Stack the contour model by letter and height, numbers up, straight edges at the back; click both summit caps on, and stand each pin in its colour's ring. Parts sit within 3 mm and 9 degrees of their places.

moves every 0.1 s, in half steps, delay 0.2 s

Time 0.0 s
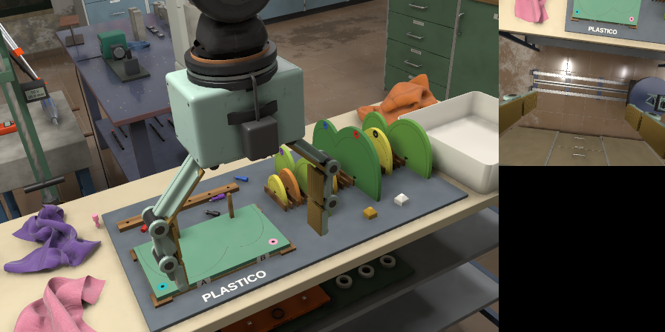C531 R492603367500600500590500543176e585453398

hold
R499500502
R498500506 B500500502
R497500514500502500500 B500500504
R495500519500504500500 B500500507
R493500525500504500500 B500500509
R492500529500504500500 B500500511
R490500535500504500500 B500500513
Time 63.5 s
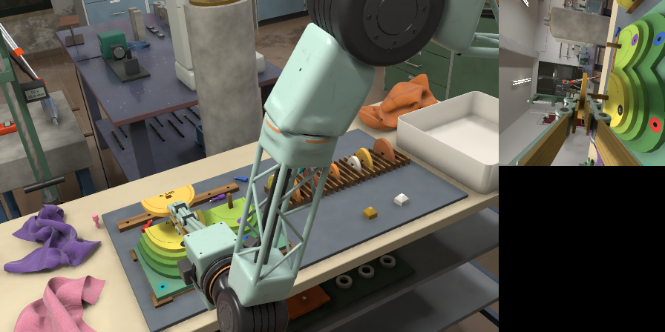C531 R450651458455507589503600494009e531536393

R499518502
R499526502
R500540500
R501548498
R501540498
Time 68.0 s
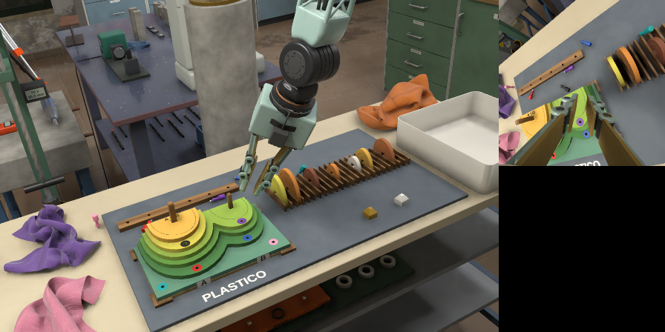C531 R490656491462591518592539493020e564471462

R539496550492468476500
R541498551496468477500
R540498549496468477500
R539496546498468476500
R535498545500468477500
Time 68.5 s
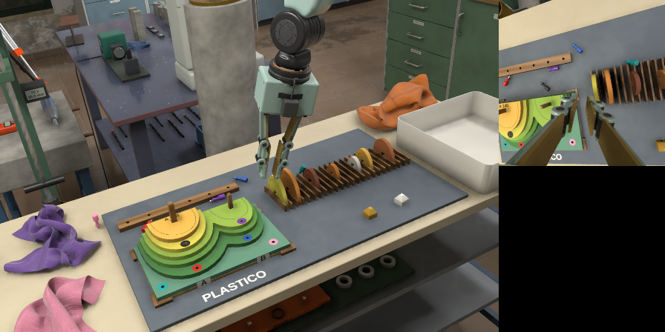C531 R501655504479598503596520519020e571469478

R532502541502472477500
R527508536501476479500
R519510524501484485500
R510510512503492492500
R505508504
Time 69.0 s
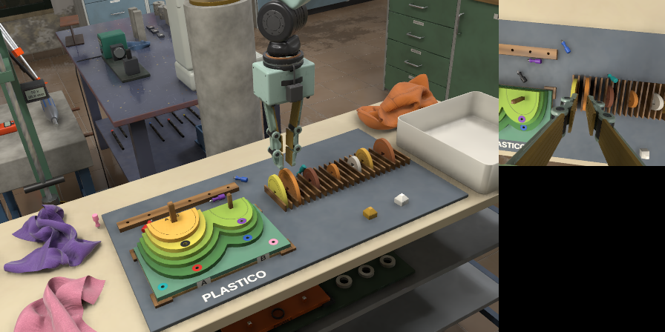C531 R509655514497600499590503543020e571473486

R500504500
R498502499501500498500
R498500499
hold
hold
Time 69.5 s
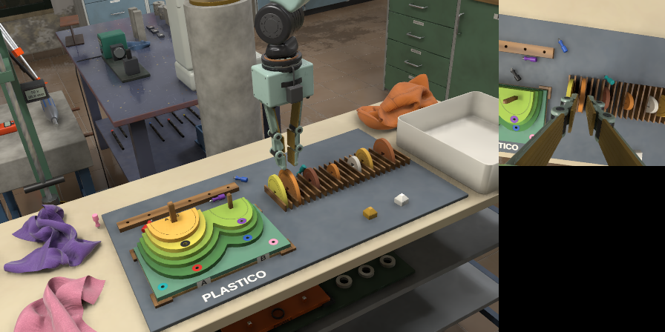C531 R510657515500600500589500545020e570475486

R500506500
R500516500
R500526500
R500530500
R500526500
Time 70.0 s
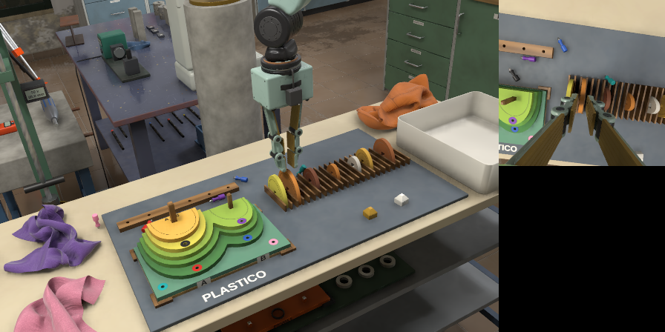C531 R510659515500600500590500545020e569476487

R500520500
R500512500
hold
hold
R500498500500500500480
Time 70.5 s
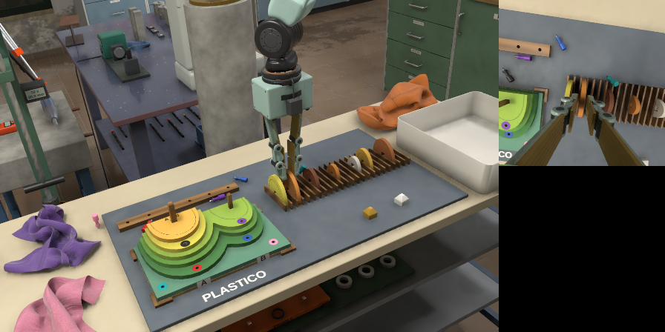C531 R510664515500600500590500545020e566480488

hold
hold
hold
hold
hold
R500498500
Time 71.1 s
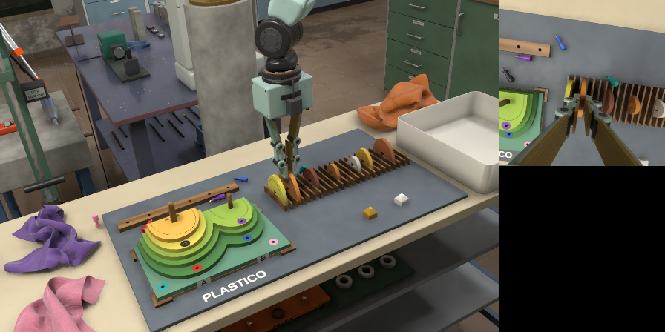C531 R510664515500600500590500545009e566480488

R500484500
R500466500
R499440497501502503500
R494426494501506504500
R488426487500512511500
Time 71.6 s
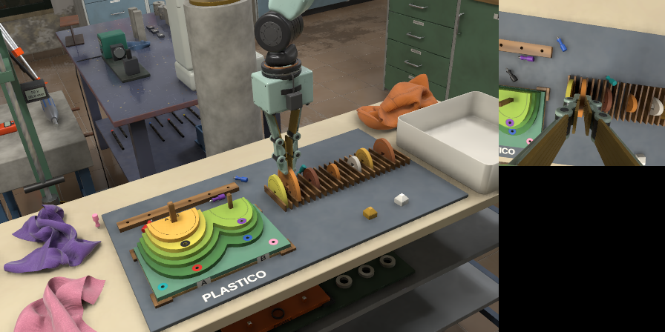C531 R510659515500600500590500544009e568477487

R479440482500518517500
R475456476500522523500
R470462472501526526500
R468464471503528527500
R468464471503528527500
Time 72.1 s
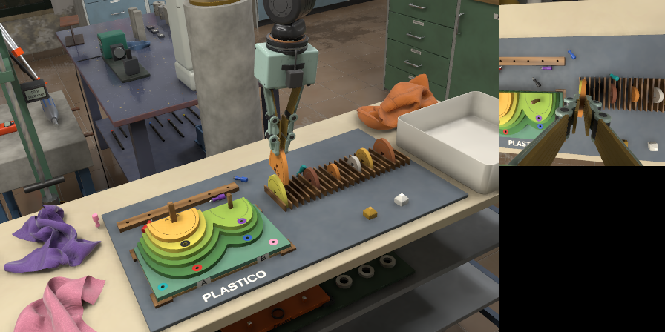C531 R505644511486599502594513531009e577464481

R466460471503528527500
R466462471505528527500
R462468465505528527500
R459476462506528525500
R452484457507528526500
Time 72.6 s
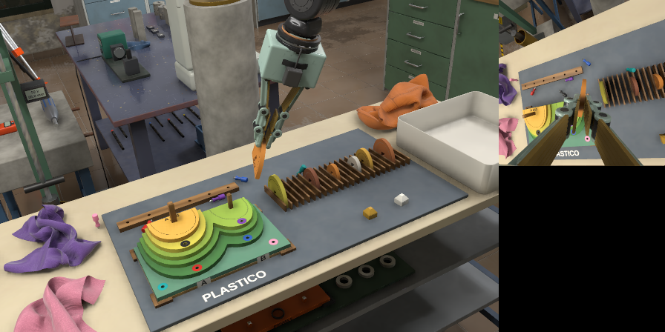C531 R497634503465593512593535507009e583455472

R449490454510528525500
R449496454512528526500
R445498452511526528500
R446500450511526528500
R446500449514526526500
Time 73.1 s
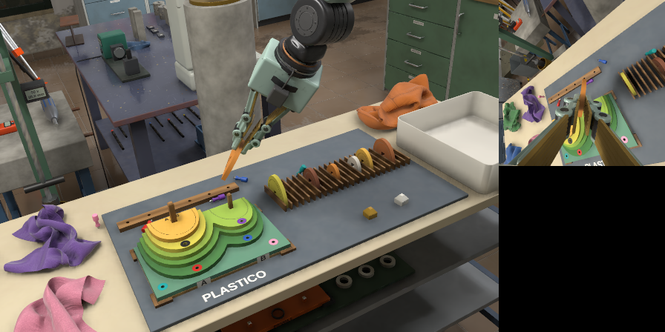C531 R484631492450581530582555488009e578455457

R446500450516524527500
R448500451518524528500
R449502454517524530500
R451504454519524528500
R454514458519524528500
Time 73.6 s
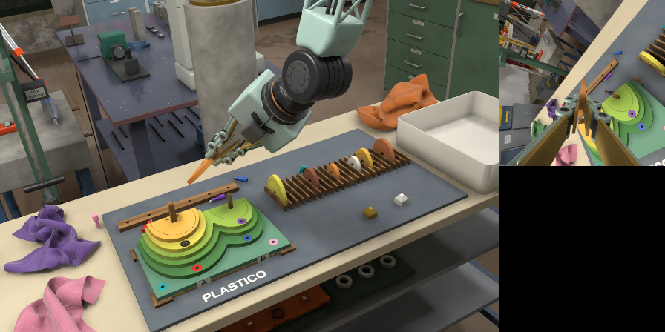C531 R471631480442564550563574479009e565465438

R456526458519524528500
R459536462521524529500
R462540465522522527500
R466540466521522529500
R467538469519522530500
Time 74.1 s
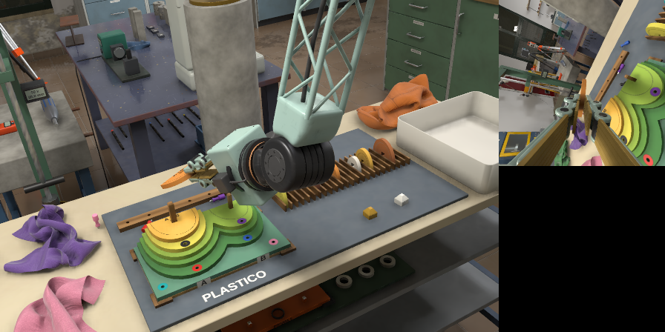C531 R460636470443541571539590480009e549487416

R469536469519520530500
R470536472517520530500
R475538476516516527500
R480540480511512521500
R490536488507506515500
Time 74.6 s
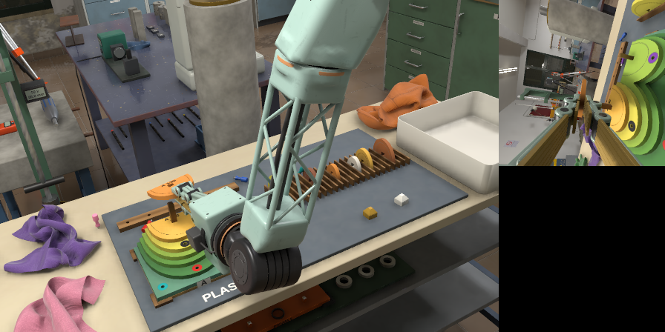C531 R453645463452516587513599489009e535518400

R494526494504500508500
R498514499
hold
hold
hold
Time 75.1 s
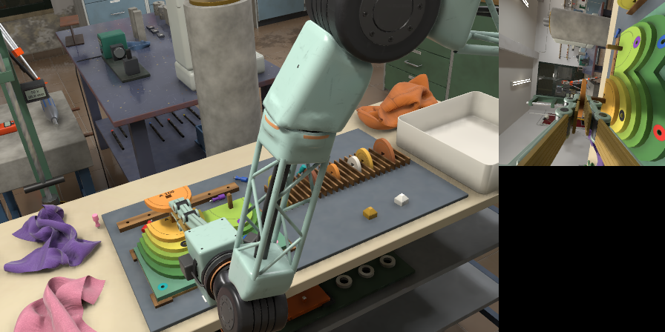C531 R451651460455507589503600494009e531535395

R498504499
R499510497
R499516497499500502500
R500522500
R500534500
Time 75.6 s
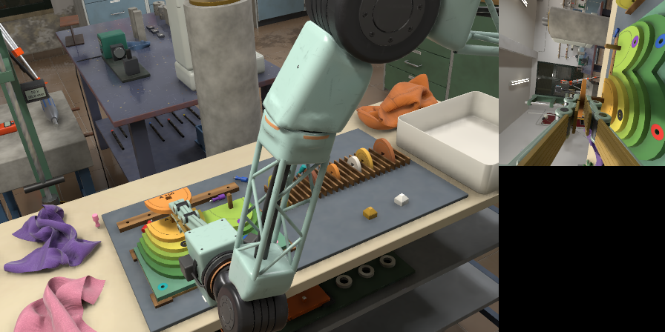C531 R451653460456508589504600493009e531536395

R501544498
R501536498
R501522498
hold
R499504497
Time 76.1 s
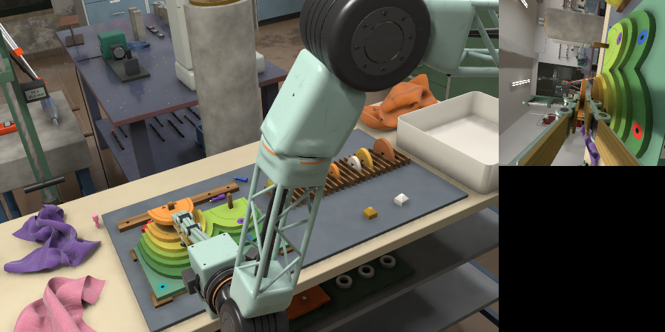C531 R451660461456507589502600494009e529544394

hold
hold
R501500498500500500511
hold
hold
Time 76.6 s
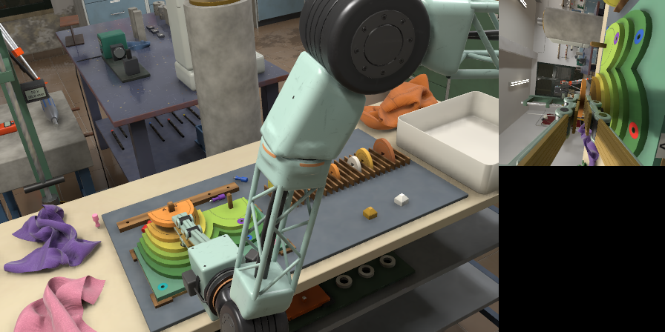C531 R451661461456507589503600493009e529545394

hold
R499502497
hold
R499502497498498499500
R501500498494498498500
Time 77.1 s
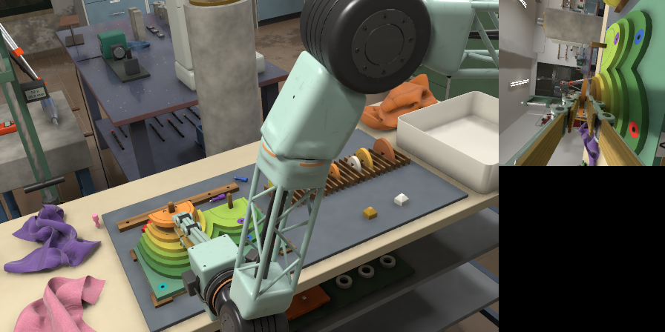C531 R451661460456507590503600493019e529544394

R501498498489500494500
R503500497484502492500
R505498491482500491500
R508496484484500492500
R512494479488500493500
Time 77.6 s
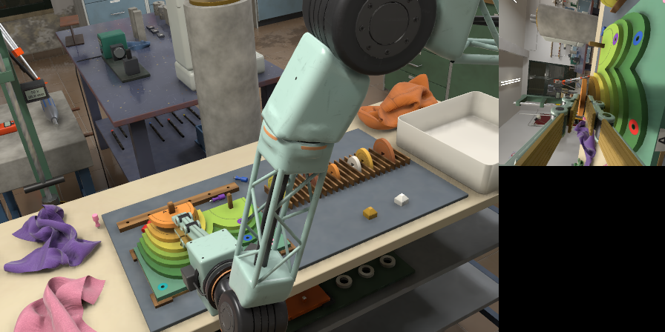C531 R451661460456516588507599485020e530539395

R515486476492498493500
R519482483493494489500
R522482497493488485500
R524488517489484477500
R526494529486480474500
